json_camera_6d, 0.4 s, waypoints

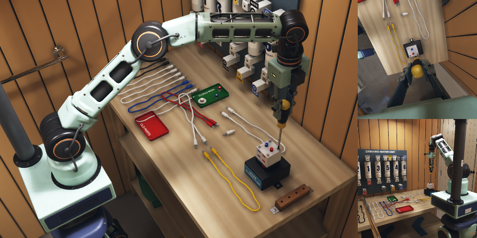R 304 -27 1234, 9 71 70, 86 -40 30, 28. Base. Camera 2037, -9 -71 -70
{"arm": {"position": [0.304, -0.027, 1.234], "rotation": [-0.494, -0.581, 0.646, 0.865, -0.402, 0.300], "gripper": 0.028}, "base": [0.000, 0.000, 0.000]}

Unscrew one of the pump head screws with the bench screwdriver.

{"arm": {"position": [0.305, -0.024, 1.236], "rotation": [-0.985, -0.047, 0.168, 0.151, -0.707, 0.691], "gripper": 0.000}, "base": [0.000, 0.000, 0.000]}
